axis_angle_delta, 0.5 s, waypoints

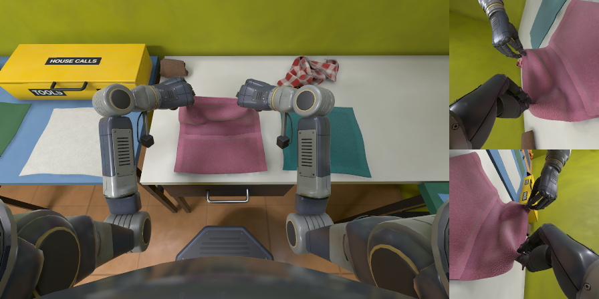R 524 -70 902, 60 4 -80, 16 97 17, 0, tips 13 37 124, 22 50 126, 2 50 126, -13 47 122, -27 49 109. L 530 119 904, 61 -3 -79, -18 97 -18, 0, tips 14 -46 123, 23 -53 127, 4 -44 123, -13 -47 122, -28 -49 109. Base. Head 0 62. Camera 98 0 1400, 47 0 -88, 0 -100 0

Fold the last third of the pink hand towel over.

right position: -3.1 -0.1 1.0; rotation: 0.17 -0.95 -0.25 7.8; gripper: 0.0; thumb: 0.8 4.1 -2.3; index: -0.4 -2.4 -1.3; middle: 0.4 -1.4 -0.8; ring: 0.0 0.0 0.0; little: 0.0 0.0 0.0
left position: -3.6 -0.1 1.4; rotation: 0.00 -1.00 0.00 6.4; thumb: 0.7 -3.7 -2.3; index: -0.5 2.8 -1.4; middle: 0.2 0.7 -0.5; ring: 0.0 0.0 0.0; little: 0.0 -0.1 0.0
base: 0.0 0.0 0.0
head: 0.0 -0.1
